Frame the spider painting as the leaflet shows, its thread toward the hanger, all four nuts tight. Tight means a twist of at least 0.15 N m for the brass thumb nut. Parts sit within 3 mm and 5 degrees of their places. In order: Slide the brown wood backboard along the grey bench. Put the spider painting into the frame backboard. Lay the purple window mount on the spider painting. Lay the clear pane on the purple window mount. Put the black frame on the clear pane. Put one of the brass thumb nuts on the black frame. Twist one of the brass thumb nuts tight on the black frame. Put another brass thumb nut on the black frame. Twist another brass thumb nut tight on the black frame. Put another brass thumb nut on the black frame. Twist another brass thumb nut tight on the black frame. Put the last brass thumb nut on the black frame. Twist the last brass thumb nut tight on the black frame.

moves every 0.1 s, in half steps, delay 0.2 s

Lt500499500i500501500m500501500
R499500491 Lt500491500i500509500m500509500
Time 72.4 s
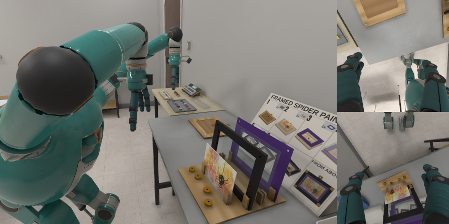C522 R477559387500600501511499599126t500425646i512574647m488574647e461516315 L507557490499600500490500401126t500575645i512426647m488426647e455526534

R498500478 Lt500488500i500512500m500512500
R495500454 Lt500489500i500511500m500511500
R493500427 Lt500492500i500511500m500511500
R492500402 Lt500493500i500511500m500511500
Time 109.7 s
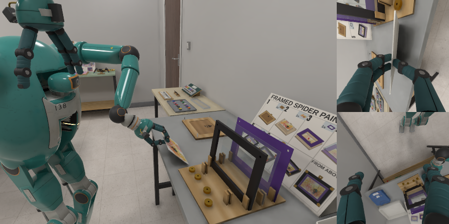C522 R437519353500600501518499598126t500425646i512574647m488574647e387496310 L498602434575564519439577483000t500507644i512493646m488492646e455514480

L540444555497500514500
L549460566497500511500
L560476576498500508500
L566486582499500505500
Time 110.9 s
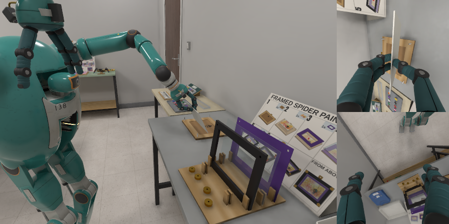C522 R437519353500600501518499598126t500425646i512574647m488574647e387496310 L533584480561578515425563480000t500507644i512493647m488493646e453503519

L561492577
L555500567499500503500
L543510551
L531516532i500509496
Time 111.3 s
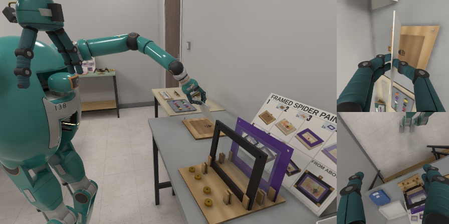C522 R437519353500600500518499598126t500425646i512574647m488574647e387496310 L546582497559580514423560480000t500507644i512493647m488493646e452508522

L519524516500500500500
L510530505
L507530500
L505526501
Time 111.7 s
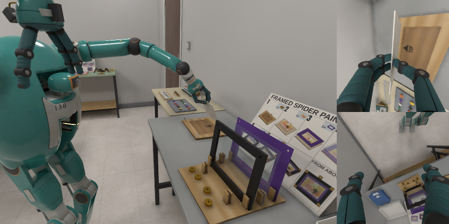C522 R437519353500600500518500598126t500425646i512574647m488574647e387496310 L552587504557581514422559479000t500507644i512493647m488493646e454514520

L503516501
L502510499
L503504501
hold
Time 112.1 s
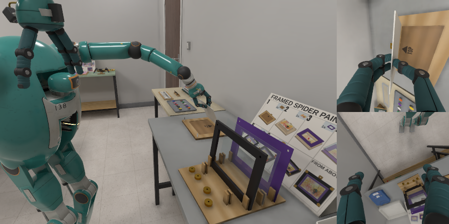C522 R437519353500600500518499598126t500425646i512574647m488574647e387496310 L553591504558581514422559480000t500507644i512493647m488493646e454517519

hold
hold
L502506503t500496499i500507497m500507497
L504512507t500498499i500506497m500506497
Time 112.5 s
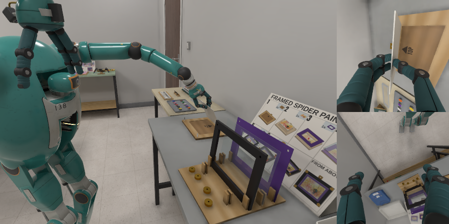C522 R437519353500600500518499598126t500425646i512574647m488574647e387496310 L553592504558581514422559480000t500507644i512493647m488493646e454517518

L506520506m500505497
L505522504t500499500i500505498m500504498
L501522502i500504498
L498518501m500503499
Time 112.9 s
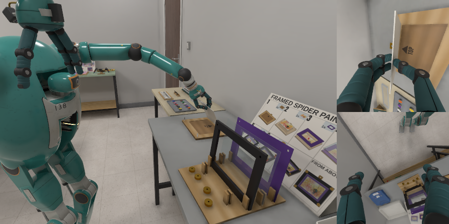C522 R437519353500600500518499598126t500425646i512574647m488574647e387496310 L554595505558581514422559480000t500508644i512493646m488493646e455521517

L492518498i500503499m500502499
L485518495i500502499
L479516496
L476518496
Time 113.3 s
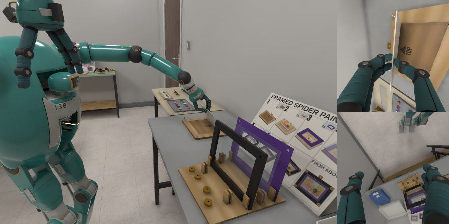C522 R437519353500600501518499598126t500425646i512574647m488574647e387496310 L553599505558580514422559480000t500509645i512494646m488493646e455522518

L478522495
L478524495
L479524496e499496503
L482524497
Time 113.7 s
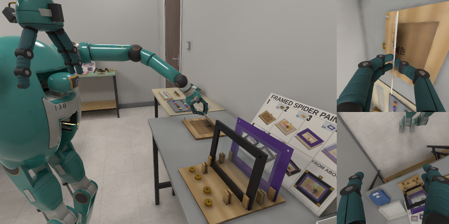C522 R437519353500600501518499598126t500425646i512574647m488574647e387496310 L548603504558580514422560480000t500510645i512494646m488493646e454521520

L484524496
L484528496
L484528496
L486528497
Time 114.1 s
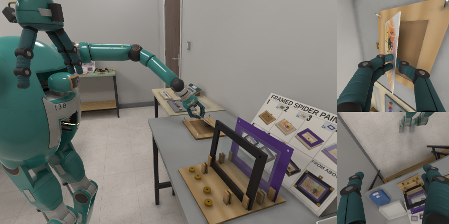C522 R437519353500600501518499598126t500425646i512574647m488574647e387496310 L544608503558580514422560480000t500510646i512494646m488493646e454521521

L489524497
L491518496
L495510499
Lt500494497m500501500
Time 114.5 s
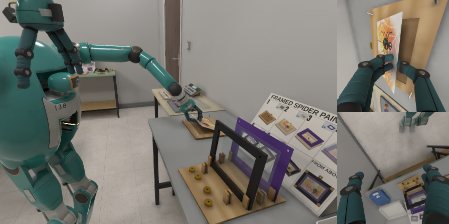C522 R437519353500600501518499598126t500425646i512574647m488574647e387496310 L542613502558580514422560480001t500512646i512493646m488493646e454523521

hold
hold
L500502500499500503500t500497499i500501500m500501500
Lt500500501i500501500m500501500
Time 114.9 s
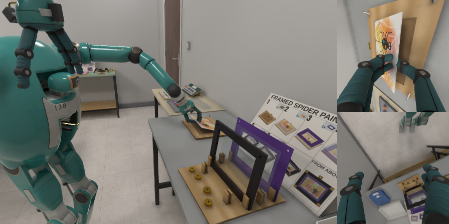C522 R437519353500600501518499598126t500425646i512574647m488574647e387496310 L541614502558580514423560480002t500512646i512493646m488493646e454523521

L500502500499500503500t500501500i500498500m500499500
L500500500500500504500t500502500i500497500m500497500
L500502500500498507500t500503499i500495500m500495500
L502506499498498508500t500499499i500501500m500499500
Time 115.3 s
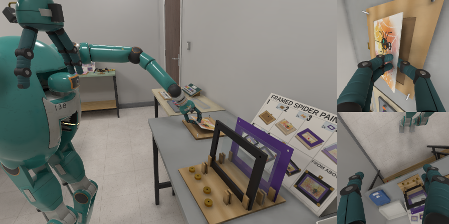C522 R437519353500600501518499598126t500425646i512574647m488574647e387496310 L541614502556581514421558480005t500514647i512492646m488492646e454524520

L503512501498500513500t500506499i500492500m500492500
L501514502498500515500t500508499i500490500m500490500
L497514499496500516500t500508499i500489500
L493514497496500516500t500503500m500494501
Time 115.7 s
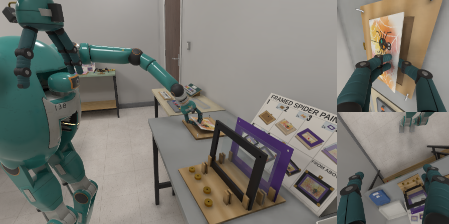C522 R437519353500600500518499598126t500425646i512574647m488574647e387496310 L541616502549586513417551478017t500519646i512486646m488485646e454527518

L489508497496500516500
L485496498497500514500t500499500i500500501
L486480497497500514500t500496499i500503500m500503500
L489462497495496515500t500498500i500502500m500502500
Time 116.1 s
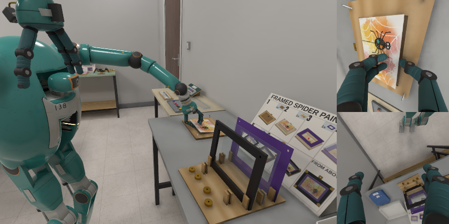C522 R437519353500600501518499598126t500425646i512574647m488574647e387496310 L538618502538592510411540477026t500522646i512479646m488479647e454529517

L484444493489482513500t500496499m500503499
L476430487485466514500t500500501m500499500
L462418476480444510500t500501500m500499500
L448414468476426507500t500501500m500499500e489420528
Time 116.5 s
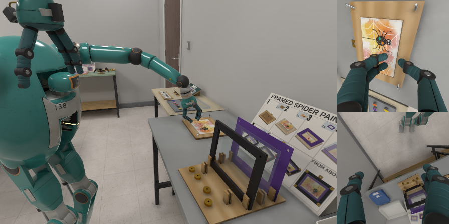C522 R437519353500600501518499598126t500425646i512574647m488574647e387496310 L535607500528596507412528463021t500519645i512481646m488482646e454522519

L439410465474412507500e483416527
L436412464475406508500
L439420465476404507500
L440434466479402508500
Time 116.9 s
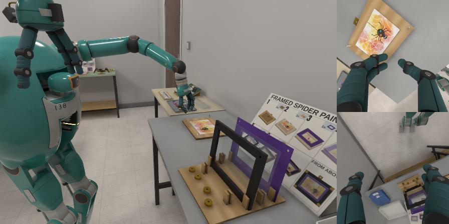C522 R437519353500600501518499598126t500425646i512574647m488574647e386496310 L522588492520598504450514415022t500520645i512481646m488481646e451505525

L447444471481400507500
L453454473482400509500e488458503
L456460473482400509500e489462497
L457462475485400509500e489466497
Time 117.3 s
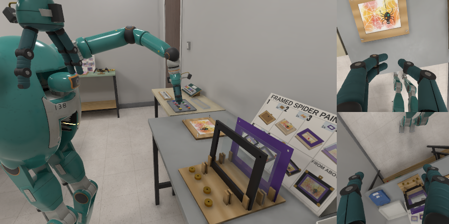C522 R437519353500600501518499598126t500425646i512574647m488574647e387496310 L510575485514599502520499402022t500520645i512481646m488481646e447494528

L458458474487398510500e488464496
L457466475488400512500e491470494
L458464474490400511500e488468496
L457458475493398511500e486464492
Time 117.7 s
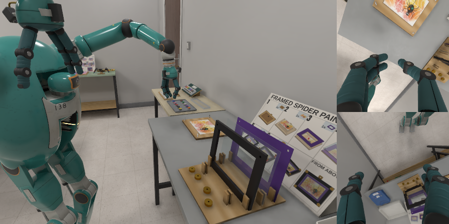C522 R437520353500600501518499598126t500425646i512574647m488574647e387496310 L501568479506600499581494442022t500520645i512481646m488481646e445487527

L455464476497398514500e488468488
L457464475497402514500e487466487
L462466476497410511500
L467470480499422510500
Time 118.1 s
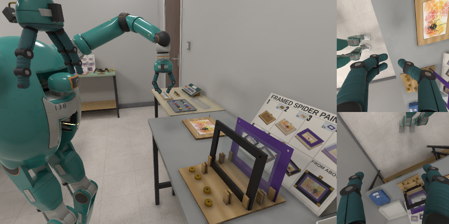C522 R437519353500600500518499598126t500425646i512574647m488574647e387496310 L491559474499600497599501512022t500520645i512481646m488481646e441479525

L476480487501444509500
L486488492501464506500
L494494494499482503500
hold
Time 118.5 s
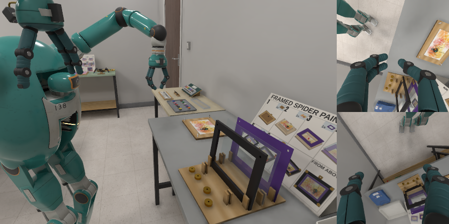C522 R437519353500600501518499598126t500425646i512574647m488574647e387496310 L486554471495600496584506554022t500520645i512481646m488481646e439475524

L500500500
hold
B501500500
B506501497
B516503493
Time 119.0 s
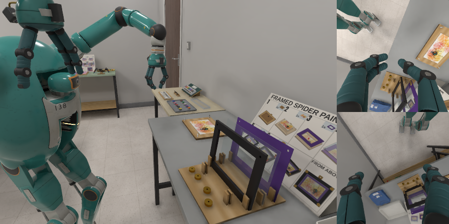C522 R437519353500600500518499598126t500425646i512574647m488574647e387496310 L486554470495600495583507556022t500520645i512481646m488481646e439475524

L504502500501500502500 B527505487
B538506482
B547507478
B555509475
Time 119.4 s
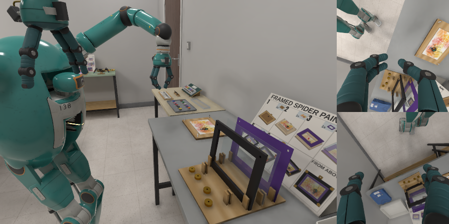C522 R444519351500600500521499598126t500425646i512574647m488574647e393496309 L497554466494600496585507553022t500520645i512481646m488481646e453475521

B560510473
B565510471
L503502501 B566510470
B565510470
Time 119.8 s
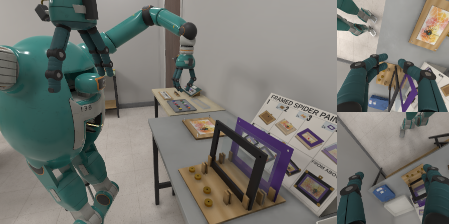C522 R463519343500600500529500596126t500425646i512574647m488574647e408496306 L524554454494600496589507546022t500520645i512481646m488481646e485475512

B562509471
B557508473
B551508476
B542507480
